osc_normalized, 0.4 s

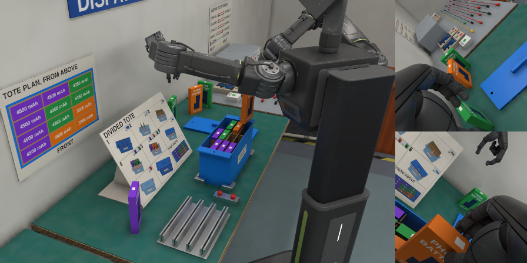R 325 119 315, 0 0 -100, 76 65 0, 17, tips 13 24 105, 19 53 105, 5 53 106, -8 33 51, -17 32 46. L 563 361 302, 0 0 -100, -65 76 0, 36, tips 12 -15 104, 20 -64 105, 5 -63 105, -8 -34 55, -18 -33 50. Base. Camera -865 821 839, 82 -33 -47, -37 -93 2

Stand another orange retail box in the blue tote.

[-0.063, 0.036, -0.008, -0.001, 0.001, 0.044, 0.96, 0.000, 0.000, 0.000, 0.000, 0.000, 0.000, 0.000, 0.000, 0.000, 0.000, 0.000, 0.000, 0.000, 0.000, 0.000, 0.000, 0.000, 0.000, 0.000, 0.000, 0.000, 0.10, 0.000, 0.000, 0.000, 0.000, 0.000, 0.000, 0.000, 0.000, 0.000, 0.000, 0.000, 0.000, 0.000, 0.000, 0.000, 0.000, 0.000, 0.000]
